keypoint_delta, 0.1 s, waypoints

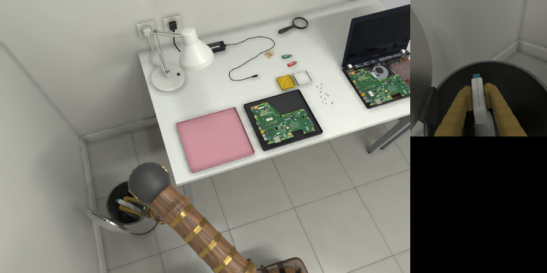R -428 1630 403, -73 61 30, 37 -1 93, 23. Camera 1980, 0 89 45, 100 0 0

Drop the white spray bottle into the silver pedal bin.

R501500500490501475510501525
